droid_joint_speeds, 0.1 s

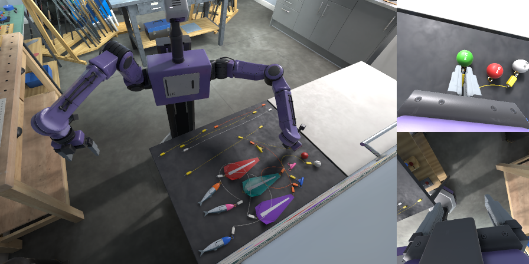R joints 151 -2 -42 81 49 -94 -14, 488 -468 274, 0 0 -100, 0 -100 0, 94. L joints 111 56 45 75 46 103 91, 525 561 38, -16 56 -81, 96 26 0, 11. Torso joints 686. Base. Camera 952 -101 934, -57 14 -81, 23 97 1

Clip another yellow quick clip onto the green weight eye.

[-0.01, 0.00, 0.01, -0.02, 0.00, -0.01, 0.02, 0.00, -0.20, -0.37, -0.18, -0.10, -0.22, 0.14, 0.23, 1.00, -0.001, 0.000, 0.000, 0.00]
